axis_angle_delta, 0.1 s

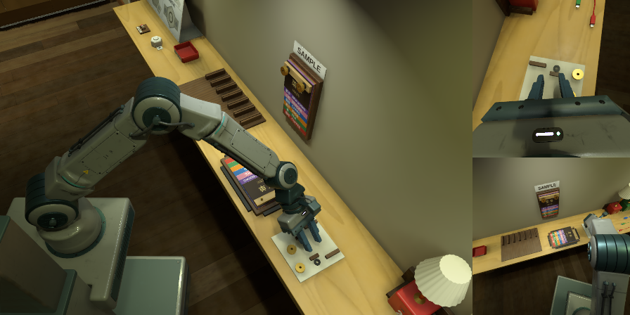R 29 -655 46, -45 -43 -78, -70 71 2, 30. Base. Camera -407 -466 984, 61 2 -79, 1 -100 -1

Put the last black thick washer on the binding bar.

position: -1.8 -0.7 -0.3; rotation: -0.19 0.17 -0.97 9.2
base: 0.0 0.0 0.0
